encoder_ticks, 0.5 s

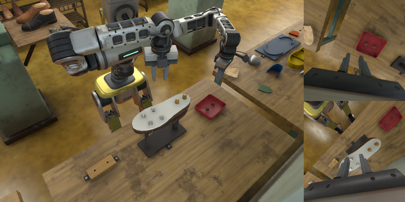R joints 137 14 -98 93 135 -92 103, 335 0 329, 0 0 -100, 44 90 0, 30. L joints 124 85 -112 120 -82 98 55, 336 370 156, 0 0 -100, 34 -94 0, 26. Torso joints 406. Base. Camera 820 -358 862, -56 37 -74, 55 83 1
3602,2210,933,3108,3582,996,3216,30,3458,3015,771,3414,1116,3168,2673,26,406,0,0,2048

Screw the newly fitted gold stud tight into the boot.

done
